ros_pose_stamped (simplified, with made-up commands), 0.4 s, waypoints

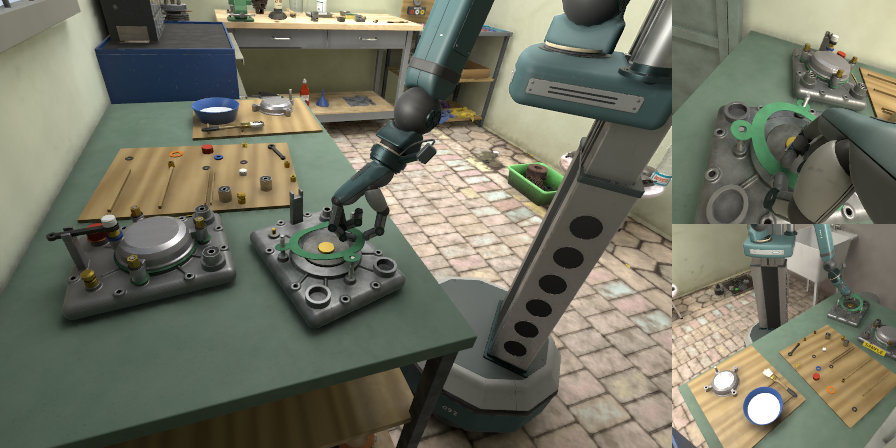R 269 547 863, -33 25 -91, 83 54 -15, 2, tips 18 33 107, 19 58 108, 7 44 67. Base. Camera 77 991 1251, 38 -71 -59, -86 -51 6
pose: {position: {x: 0.2685, y: 0.5467, z: 0.8628}, orientation: {x: -0.477, y: -0.853, z: -0.031, w: 0.209}}
gripper: {position: 0.0022}
thumb: {thumb_x: 0.0179, thumb_y: 0.0335, thumb_z: 0.1065}
index: {index_x: 0.0186, index_y: 0.0578, index_z: 0.1076}
middle: {middle_x: 0.0067, middle_y: 0.0436, middle_z: 0.0666}
base: {forward: 0.0000, left: 0.0000, turn_left: 0.000}

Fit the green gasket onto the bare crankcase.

pose: {position: {x: 0.2685, y: 0.5469, z: 0.8610}, orientation: {x: -0.477, y: -0.853, z: -0.032, w: 0.209}}
gripper: {position: 0.0000}
thumb: {thumb_x: 0.0184, thumb_y: 0.0355, thumb_z: 0.1055}
index: {index_x: 0.0194, index_y: 0.0536, index_z: 0.1056}
middle: {middle_x: 0.0066, middle_y: 0.0436, middle_z: 0.0668}
base: {forward: 0.0003, left: 0.0000, turn_left: 0.000}
